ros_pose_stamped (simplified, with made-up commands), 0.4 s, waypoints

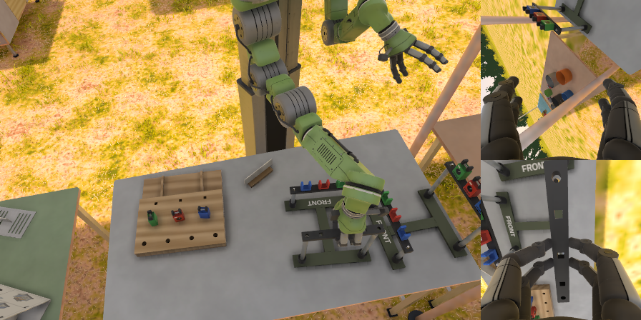R 614 -312 245, 0 0 -100, 84 -54 0, 19, tips 18 -18 145, 18 17 145, -18 18 145, -18 -17 145. L 407 195 413, 73 26 -63, -66 3 -75, 126, tips 18 74 147, 18 -74 147, -18 -74 147, -18 74 147. Base. Camera 784 -699 1139, -51 28 -81, 58 81 -9
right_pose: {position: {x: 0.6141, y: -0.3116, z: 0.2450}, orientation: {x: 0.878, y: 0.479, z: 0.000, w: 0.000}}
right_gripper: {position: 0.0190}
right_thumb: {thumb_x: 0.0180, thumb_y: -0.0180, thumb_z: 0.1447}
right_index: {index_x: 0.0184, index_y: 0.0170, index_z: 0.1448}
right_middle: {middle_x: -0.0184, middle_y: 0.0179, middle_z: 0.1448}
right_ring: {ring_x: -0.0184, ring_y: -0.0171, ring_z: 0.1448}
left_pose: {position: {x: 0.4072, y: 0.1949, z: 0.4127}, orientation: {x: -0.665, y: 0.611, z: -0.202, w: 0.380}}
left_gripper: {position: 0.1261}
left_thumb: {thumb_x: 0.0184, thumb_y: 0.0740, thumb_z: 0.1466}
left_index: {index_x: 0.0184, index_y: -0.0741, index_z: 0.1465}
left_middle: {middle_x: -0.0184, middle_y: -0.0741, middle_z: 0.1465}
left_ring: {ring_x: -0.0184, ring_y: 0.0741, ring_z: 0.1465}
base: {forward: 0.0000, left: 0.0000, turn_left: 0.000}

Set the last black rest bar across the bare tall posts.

right_pose: {position: {x: 0.6119, y: -0.3088, z: 0.2401}, orientation: {x: 0.880, y: 0.474, z: -0.004, w: -0.002}}
right_gripper: {position: 0.0044}
right_thumb: {thumb_x: 0.0181, thumb_y: 0.0005, thumb_z: 0.1364}
right_index: {index_x: 0.0184, index_y: -0.0099, index_z: 0.1318}
right_middle: {middle_x: -0.0184, middle_y: -0.0091, middle_z: 0.1319}
right_ring: {ring_x: -0.0184, ring_y: 0.0108, ring_z: 0.1314}
left_pose: {position: {x: 0.4072, y: 0.1950, z: 0.4127}, orientation: {x: -0.665, y: 0.611, z: -0.202, w: 0.380}}
base: {forward: 0.0001, left: -0.0001, turn_left: 0.000}
